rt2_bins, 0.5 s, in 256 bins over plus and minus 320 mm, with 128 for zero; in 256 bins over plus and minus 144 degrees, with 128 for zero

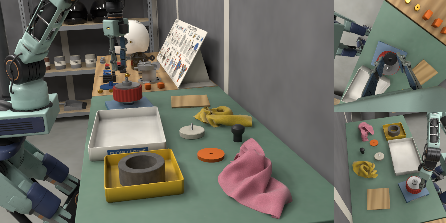R 361 192 179, 0 0 -100, 67 74 0, 42. Base. Camera 378 -1388 480, 11 94 -31, 99 -12 -4

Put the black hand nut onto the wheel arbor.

0 136 107 124 128 128 130 195 128 128 128
